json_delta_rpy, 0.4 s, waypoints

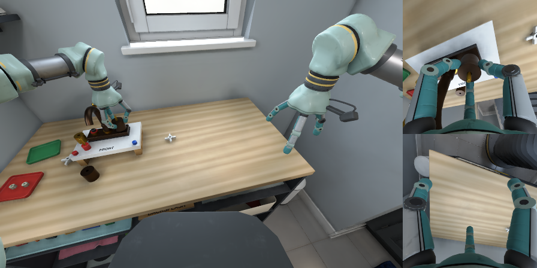R 439 -282 202, 0 0 -100, 0 100 0, 142, tips 0 -82 147, 71 41 147, -71 41 147. L 590 341 129, -1 2 -100, 37 -93 -2, 38, tips 0 26 146, 24 -14 146, -24 -14 146. Base. Camera 109 -1 510, 72 -1 -69, -1 -100 0

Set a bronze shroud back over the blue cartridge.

{"right": {"position": {"x": -0.2, "y": -0.6, "z": -0.1}, "rotation": {"roll": 0.0, "pitch": -0.1, "yaw": 0.0}}, "left": {"position": {"x": 0.0, "y": 0.0, "z": -4.0}, "grip": 0.16, "thumb": {"thumb_x": 0.0, "thumb_y": -8.0, "thumb_z": -3.0}, "index": {"index_x": -10.0, "index_y": 5.0, "index_z": -4.0}, "middle": {"middle_x": 10.0, "middle_y": 5.0, "middle_z": -4.0}}}
